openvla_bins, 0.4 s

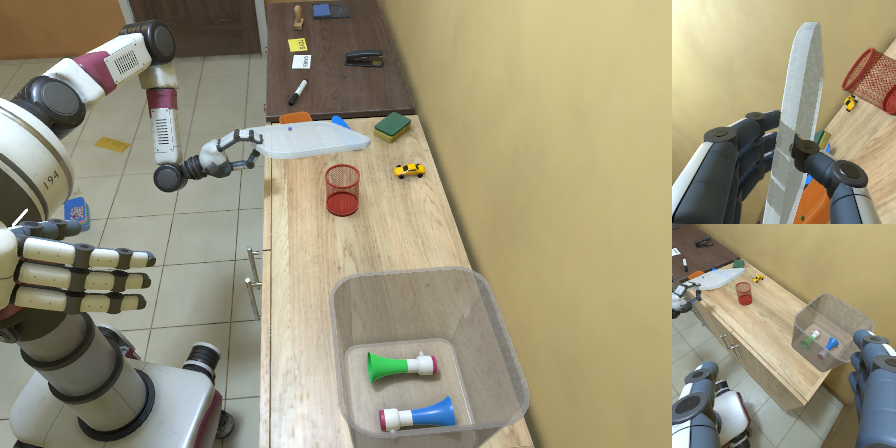R -253 31 499, 59 1 81, 76 34 -56, 126, tips 0 -75 145, 23 74 147, 0 74 147, -23 74 147. L -198 -202 1184, 93 -37 0, 33 82 46, 0, tips 0 8 144, 23 -9 147, 0 -9 147, -23 -8 147. Camera 903, -1 -67 -74

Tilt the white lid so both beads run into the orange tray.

128 128 128 128 128 128 255 128 128 128 128 128 128 128 128 128 128 128 128 129 114 122 114 127 129 0 128 128 129 128 128 127 128 128 128 128 129 128
